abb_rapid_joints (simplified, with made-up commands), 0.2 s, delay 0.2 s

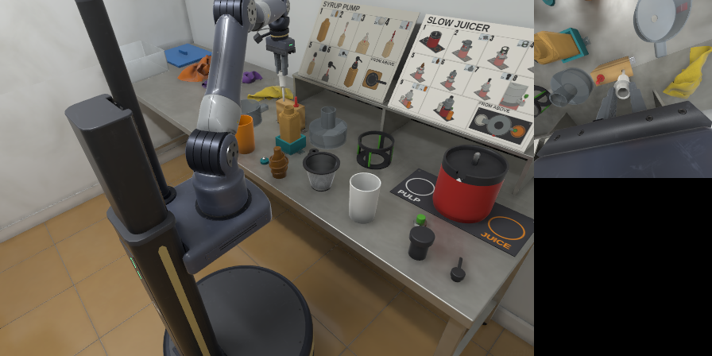R joints -29 46 50 0 85 30, 562 273 224, -1 -1 -100, 3 100 -1, 24. Torso joints 482. Base. Camera -293 -681 727, 48 62 -62, 75 -66 -9
MoveAbsJ [-28.6,46.0,49.8,-0.2,84.7,30.1], v10, fine, tool0;
g_MoveTo 24.1;
Set_torso [482.0];
Set_base [0.0,0.0,0.0];

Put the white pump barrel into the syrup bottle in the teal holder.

MoveAbsJ [-27.9,42.3,40.4,-0.2,97.9,29.4], v300, fine, tool0;
g_MoveTo 20.3;
Set_base [0.1,-0.1,0.0];
